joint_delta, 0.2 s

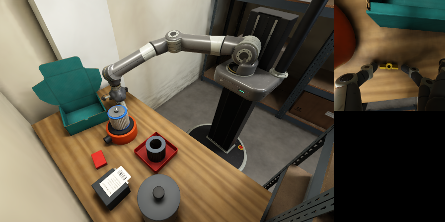R joints 70 91 73 62 123 -89 -66, 599 -445 25, 0 0 -100, -11 -99 0, 63, tips 0 -44 176, 30 125 157, 0 42 178, -30 125 157. Torso joints 839. Base. Camera 884 342 811, -46 -52 -72, -76 65 1

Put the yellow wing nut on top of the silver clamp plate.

R501500500501499501500498t500502500i500500500m500498500r500500500 B500500500
